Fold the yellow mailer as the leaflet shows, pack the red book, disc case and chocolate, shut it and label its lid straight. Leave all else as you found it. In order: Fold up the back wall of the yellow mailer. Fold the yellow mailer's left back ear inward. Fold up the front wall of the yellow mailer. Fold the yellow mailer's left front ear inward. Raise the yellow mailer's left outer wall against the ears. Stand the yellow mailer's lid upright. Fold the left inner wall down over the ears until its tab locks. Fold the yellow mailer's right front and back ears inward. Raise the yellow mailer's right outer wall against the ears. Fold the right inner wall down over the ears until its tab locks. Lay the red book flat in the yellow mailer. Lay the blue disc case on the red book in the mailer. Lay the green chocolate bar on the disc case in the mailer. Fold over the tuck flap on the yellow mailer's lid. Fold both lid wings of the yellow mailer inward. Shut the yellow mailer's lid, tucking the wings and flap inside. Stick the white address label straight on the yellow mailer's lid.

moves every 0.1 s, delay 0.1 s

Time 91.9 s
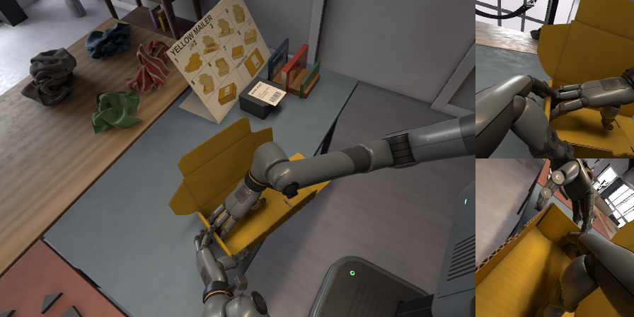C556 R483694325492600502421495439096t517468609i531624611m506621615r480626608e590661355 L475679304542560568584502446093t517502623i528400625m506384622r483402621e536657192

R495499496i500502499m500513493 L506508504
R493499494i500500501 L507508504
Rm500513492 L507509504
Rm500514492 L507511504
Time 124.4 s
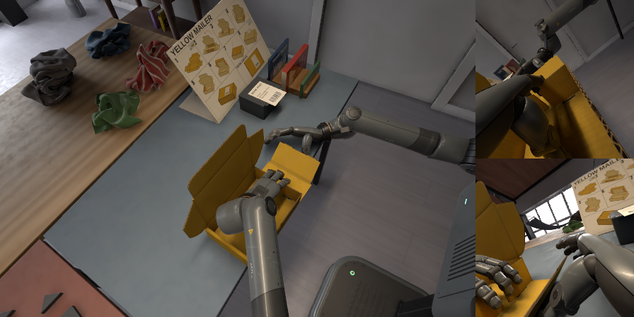C556 R518690375436536432423472558096t517476617i530617617m506618618r481618615e643668350 L506692338512597519446523419096t516533611i531381616m506380616r481380613e506648225

R498501500 Lt500503498
hold
hold
L499509498t500504497
R495499494 Li500499500
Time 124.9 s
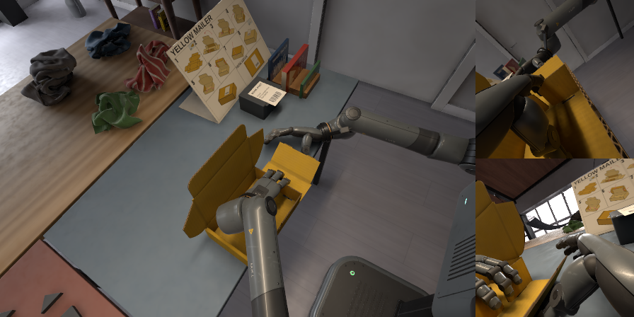C556 R518690375436536432423472558096t517476617i530617617m506618618r481618615e643668350 L506692338512597519446522419096t516533611i530382615m506380616r481380613e506648225

R492497489500501499500 Lt500505497
R491492489500502498500 L498508497
R492488490501504496500
R490489488501506494500 Lt500505497
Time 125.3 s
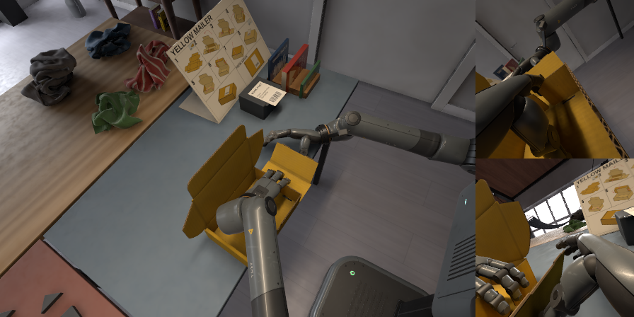C556 R515688371435538434424474559096t516476616i530617617m506618618r481618615e643667350 L506692338512597519446523419096t516534610i531380615m506380616r481380613e506648225

R488490486501508493500t502501500 L499508498502500497500
R490492488501506495500 L498504496507501494500i500502501
R493496492500504498500 L497500494513501490500
R494499494500503498500t503501500 L496498493516500488500
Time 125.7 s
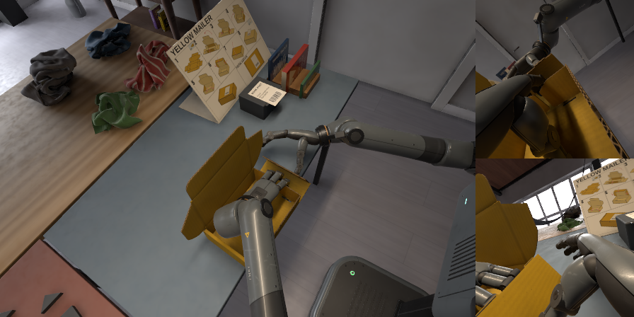C556 R512683367434545440427479565096t516477616i530617617m506618618r481618615e645668349 L505691337516596524446529421096t516535609i531381615m506380616r481380613e507649224

R495500495 L497499494516500487500i500501501
R495500495500503499500t503500500 L497500494516501487500
R494500495499503499500 L497501495516500488500i500499500
Rt503498500 L498504497511500491500
